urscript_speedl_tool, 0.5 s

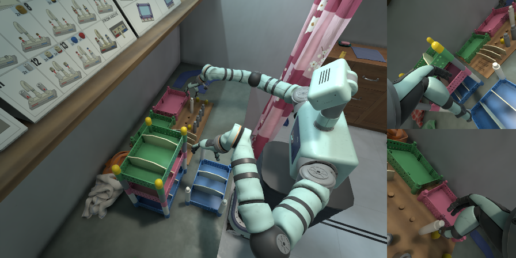R 11 768 946, 0 100 0, -98 0 22, 38, tips 13 14 104, 20 64 105, 6 64 105. L 69 631 405, 0 100 0, 92 0 -38, 81, tips 13 10 103, 20 -89 104, 6 -90 105. Base. Camera 935, 2 76 65, 100 -3 0

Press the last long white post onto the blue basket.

speedl(in_tool([-0.001, 0.000, 0.009, 0.00, 0.00, 0.00]), a=5) # right
rq_move(137) # right
set_thumb([0.000, 0.000, 0.000]) # right
set_index([0.000, 0.000, 0.000]) # right
set_middle([0.000, 0.000, 0.000]) # right
speedl(in_tool([0.000, 0.000, 0.000, 0.00, 0.00, 0.00]), a=5) # left
rq_move(0) # left
set_thumb([0.000, 0.000, 0.000]) # left
set_index([0.000, 0.000, 0.000]) # left
set_middle([0.000, 0.000, 0.000]) # left
set_base([0.000, 0.000, 0.000])
